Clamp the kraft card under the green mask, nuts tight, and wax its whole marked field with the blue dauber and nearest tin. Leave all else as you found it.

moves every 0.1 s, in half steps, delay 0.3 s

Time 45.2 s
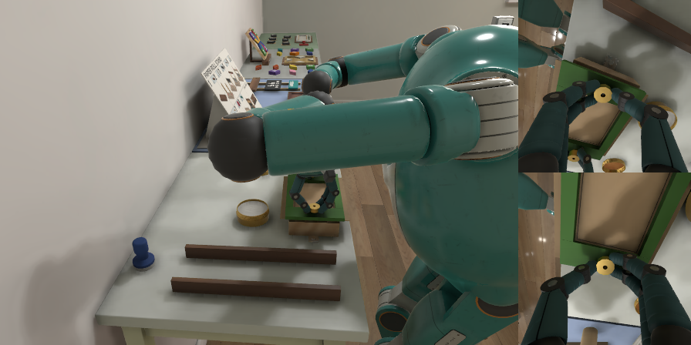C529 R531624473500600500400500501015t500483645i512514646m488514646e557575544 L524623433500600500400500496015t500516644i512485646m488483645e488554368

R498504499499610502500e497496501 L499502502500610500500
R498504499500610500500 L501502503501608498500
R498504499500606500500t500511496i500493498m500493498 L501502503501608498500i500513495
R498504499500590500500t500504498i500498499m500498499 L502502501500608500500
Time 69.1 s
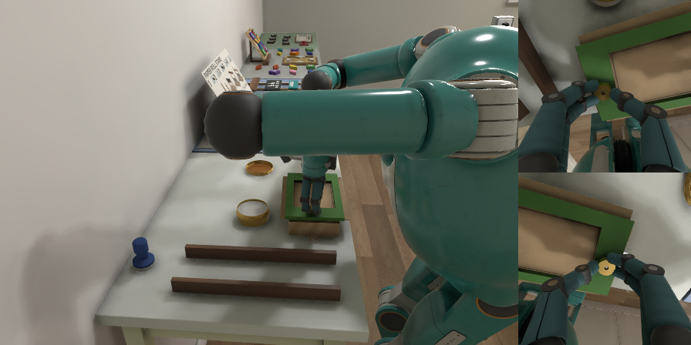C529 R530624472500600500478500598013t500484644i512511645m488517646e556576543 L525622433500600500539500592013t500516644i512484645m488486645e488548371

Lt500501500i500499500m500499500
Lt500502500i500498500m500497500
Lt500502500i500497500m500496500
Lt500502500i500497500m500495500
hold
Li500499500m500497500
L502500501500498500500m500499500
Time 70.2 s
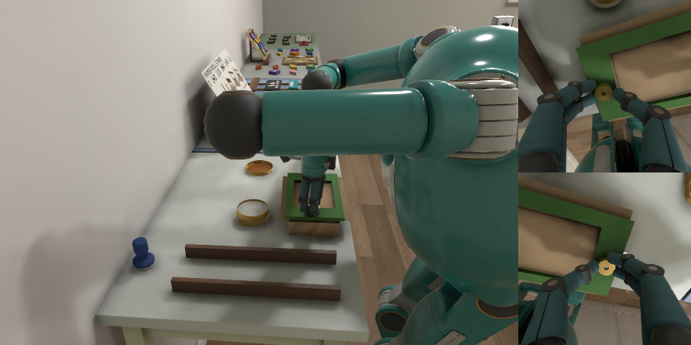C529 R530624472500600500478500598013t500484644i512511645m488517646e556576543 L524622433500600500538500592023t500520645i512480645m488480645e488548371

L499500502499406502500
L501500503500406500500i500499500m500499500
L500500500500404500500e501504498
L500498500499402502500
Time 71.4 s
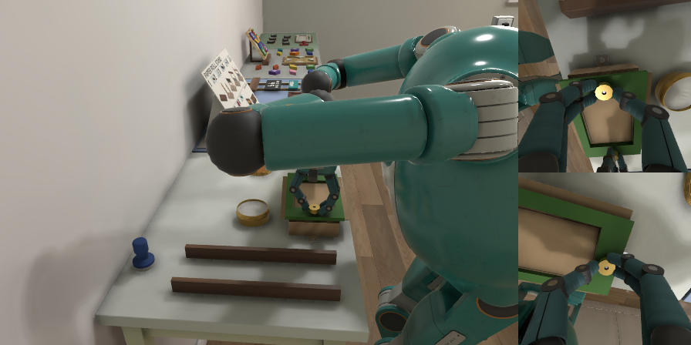C529 R530624472500600500478500598013t500484644i512511645m488517646e556576543 L524622433500600500402500519020t500518646i512481646m488482646e488553369

L502500501500504500500t500490496m500505498
L502498501500524500500t500485493i500510496m500509497
L502498501500548500500t500480490i500514494m500513495
Rm500472486 L504498502500576500500t500477488i500516493m500515494
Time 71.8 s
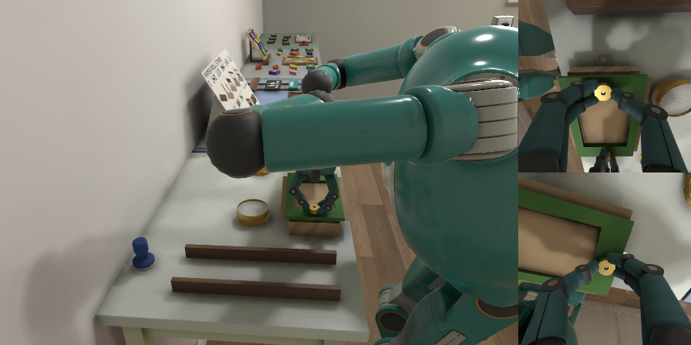C529 R530624472500600500478500598013t500484644i512511645m488517646e556576543 L524622433500600500402500518016t500517645i512483646m488484645e488554369

L504498500500596500500t500475487i500519493m500517493
L503498499500606500500t500472485i500521491m500518492
L500498496498608499500i500524490m500514494
R505500502 L496498494498608499500t500472485i500527488e500478500
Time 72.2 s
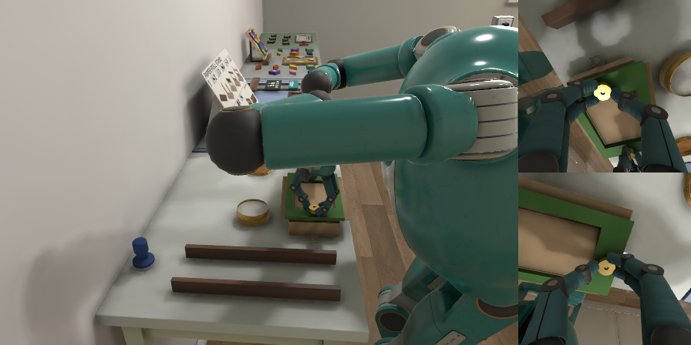C529 R530624473500600500478500598013t500484644i512511645m488517646e556576543 L524622434500600501422500563013t500515644i512482646m488488644e488552370

L494498493499606502500i500530487m500508496
L492500494501590503500i500531486m500501500
L490500493499568502500t500475486m500496502
L490498493499538502500t500477488i500529488m500492504
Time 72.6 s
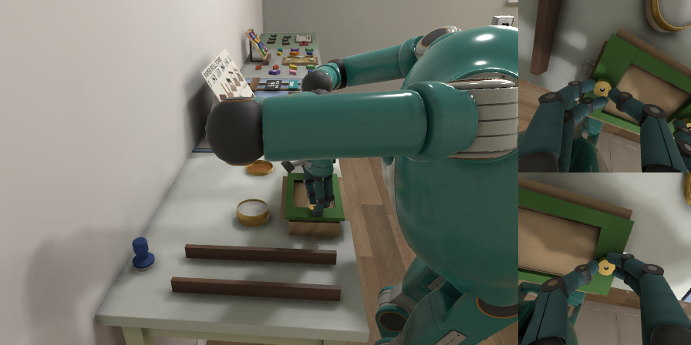C529 R530624473499600500478500598013t500484644i512511645m488517646e556576543 L525622434501600500488500599006t500513644i512480646m488499640e488549371

Lt500478489i500525490m500489505
L489500495t500480490i500528488m500487506
L489500495499504502500m500486506
Lt500481491m500485507
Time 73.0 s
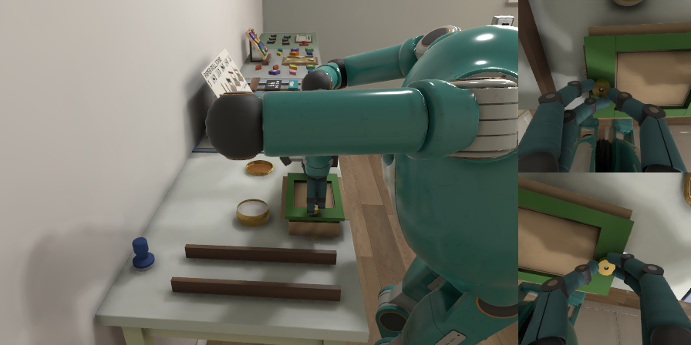C529 R530624473499600500478500598013t500484644i512511645m488517646e556576543 L526622434501600500518500598006t500513644i512478647m488501640e488548371

Lt500482491m500484507
R505500502501504498500 Lm500483507
R505500502501514498500 Lm500482508
R505500502501526498500 Lt500483492m500481508
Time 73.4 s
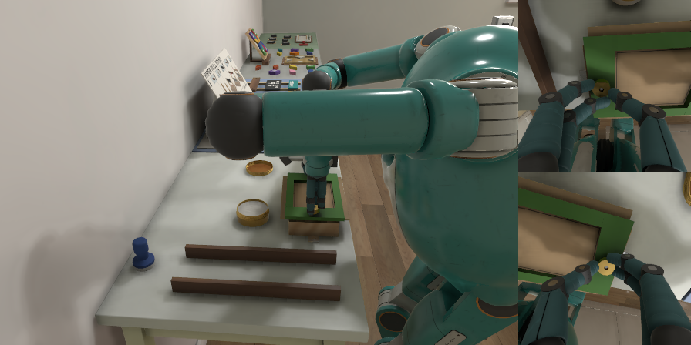C529 R530624473499600500478500598013t500484644i512511645m488517646e556576543 L526622434501600500519500598006t500513644i512479647m488501640e488548371

R505500502501532498500i500490496
R508500502501532498500i500491496m500470485
R508500502498520499500 Lm500480508
R510500502499508497500i500494497m500470485 Lm500479508
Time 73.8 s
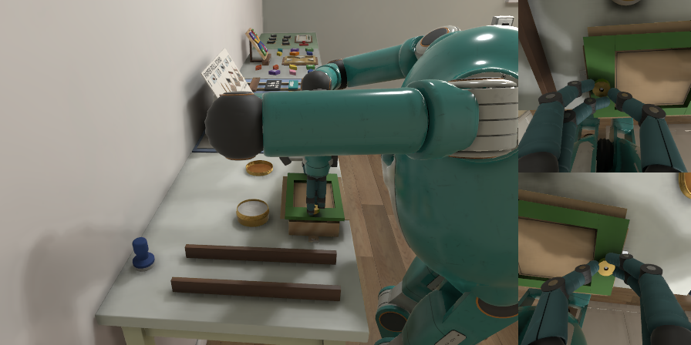C529 R530624473499600500494500600011t500485644i512509645m488517646e556577542 L526622434501600500519500598006t500513644i512479647m488501640e488548371

R511500501501502498500t500525487i500495498m500471485 Li500528487
Lm500480508
Rt500524488i500497498m500471486
Rt500518491i500497498m500478490 Lt500487494i500522491m500486506
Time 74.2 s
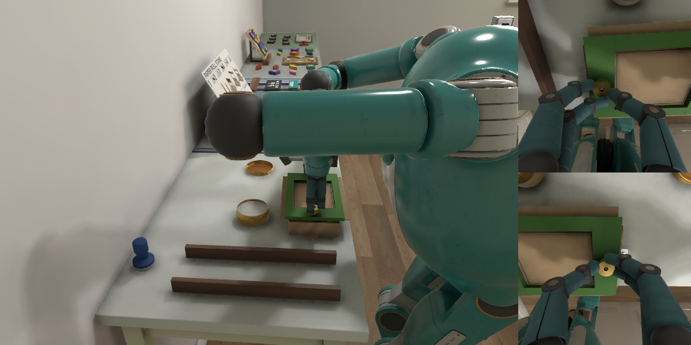C529 R530624473499600500503500600011t500485644i512507644m488518646e556578542 L526622434501600500519500598007t500513644i512479647m488500640e488548371

Rt500506498i500499500m500492498 Lt500495498i500508497m500495502
Rt500499500i500501500m500501500 Lt500501500i500499500m500499500
Rt500498500i500502500m500502500 Lt500502500i500498500m500497501
Rt500497500i500504500m500503500 Lt500502499i500496500m500495501
Rt500497500i500505500m500503500 Lt500503500i500495500m500493502
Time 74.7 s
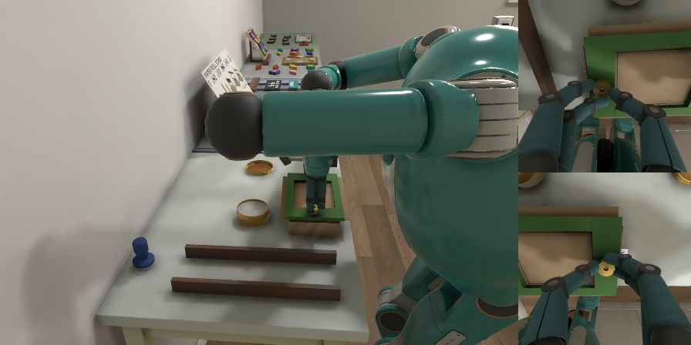C529 R530624473499600500503500600013t500483644i512508645m488519646e556577542 L526622433501600500519500598009t500515645i512478647m488501640e488548371

Rt500494500i500514501m500504500 Lt500506500i500497500m500479506
Rt500496501i500518502m500502500 Lt500507501i500501500m500472508
Ri500520502 Lt500505501i500503500m500467509
Rt500499501i500518502 L490502498m500466508
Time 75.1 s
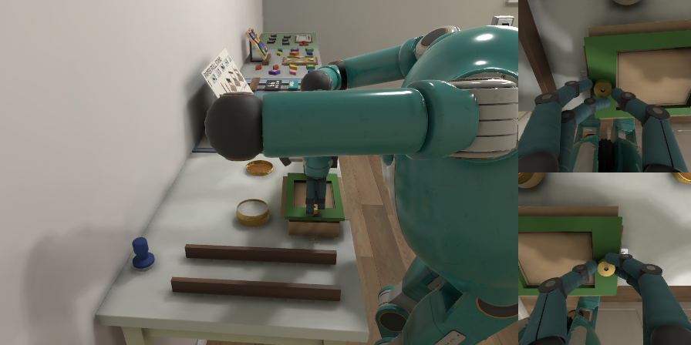C529 R530624473499600500503500600020t500479645i512510644m488523647e556578542 L526622433501600500520500598015t500519645i512474647m488500638e488548371

R500498500t500496500i500506500m500503500 L490502498499498502500t500504500i500498499m500464506
R498490499499500502500i500499500 L496490498502492501500t500512500i500489499m500483500
R499478502500500504500m500502500e494480504 L498474499501484503500i500489500m500498499
R497464507502500510500i500497500 L496458500503468503500i500492500m500505499
